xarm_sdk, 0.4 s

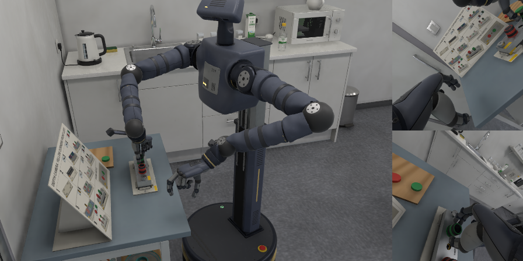R 459 -30 79, 0 0 -100, -52 -85 0, 33, tips 15 23 125, 24 71 125, 7 71 125, -10 40 66, -21 39 60. L 439 329 122, 34 10 -94, -89 36 -29, 66, tips 15 -6 125, 24 -87 125, 7 -87 125, -10 -40 66, -21 -39 59. Base. Camera 873 1213 897, -43 -77 -48, -87 50 -2
right.set_servo_cartesian([459.4, -29.8, 79.3, 179.9, -0.3, -31.3])
right.set_gripper_position(290)
right.move_thumb(14.8, 23.1, 124.6)
right.move_index(23.9, 70.8, 125.4)
right.move_middle(6.6, 70.8, 125.3)
right.move_ring(-9.8, 39.9, 66.1)
right.move_little(-21.3, 39.0, 59.9)
left.set_servo_cartesian([439.2, 329.2, 121.7, -163.0, 11.9, -108.2])
left.set_gripper_position(582)
left.move_thumb(15.3, -6.1, 124.5)
left.move_index(24.1, -86.8, 125.4)
left.move_middle(6.9, -86.8, 125.4)
left.move_ring(-9.8, -40.1, 65.7)
left.move_little(-21.2, -38.7, 59.4)
base.move(0.0, 0.0, 0.0)

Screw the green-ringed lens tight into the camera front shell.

right.set_servo_cartesian([459.1, -29.6, 79.3, 179.9, -0.3, -31.5])
right.set_gripper_position(259)
right.move_thumb(14.8, 26.1, 124.6)
right.move_index(23.9, 67.8, 125.4)
right.move_middle(6.6, 67.8, 125.3)
right.move_ring(-9.9, 40.2, 65.9)
right.move_little(-21.7, 39.6, 59.2)
left.set_servo_cartesian([439.1, 329.3, 121.7, -162.9, 11.9, -108.2])
left.set_gripper_position(583)
left.move_thumb(15.4, -6.4, 124.5)
left.move_index(24.0, -86.2, 125.3)
left.move_middle(6.8, -87.0, 125.4)
left.move_ring(-9.8, -40.2, 65.8)
left.move_little(-20.9, -38.7, 59.5)
